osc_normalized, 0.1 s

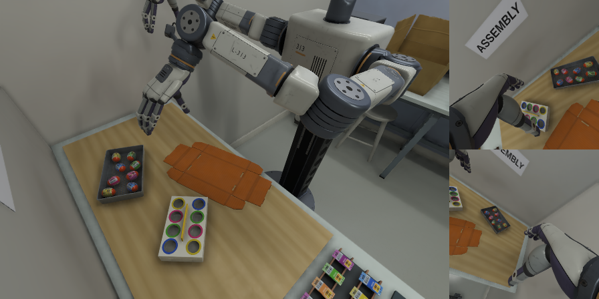R 449 -405 455, 0 1 -100, 100 0 0, 96, tips 15 -12 123, 21 106 124, 4 106 125, -13 107 122, -28 104 102. L 638 -60 350, 0 1 -100, -100 0 0, 96, tips 15 12 123, 21 -106 124, 4 -106 125, -13 -107 122, -28 -104 102. Base. Camera 789 384 688, -43 -55 -71, -80 60 2

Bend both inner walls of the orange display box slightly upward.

[0.000, 0.000, 0.000, 0.000, 0.000, 0.000, -1.00, 0.000, 0.000, 0.000, 0.000, 0.000, 0.000, 0.000, 0.000, 0.000, 0.000, 0.000, 0.000, 0.000, 0.000, 0.000, 0.000, 0.000, 0.000, 0.000, 0.000, 0.000, -1.00, 0.000, 0.000, 0.000, 0.000, 0.000, 0.000, 0.000, 0.000, 0.000, 0.000, 0.000, 0.000, 0.000, 0.000, 0.000, -0.001, 0.010, 0.001]
